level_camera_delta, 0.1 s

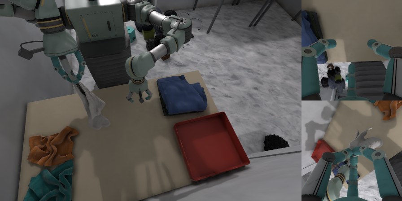R -234 428 285, 13 89 -45, -32 46 83, 3, tips 0 -6 146, 11 4 144, -6 9 145. L -29 699 373, 0 100 0, -75 0 -66, 75, tips 0 46 147, 39 -22 146, -39 -23 147. Base. Camera 897, 4 90 44, 100 -5 0

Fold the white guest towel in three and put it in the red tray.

R500500500500500500521t500526482i473487479m526479476 L500500500500500500501t500500500i500500500m500501500 B500500500
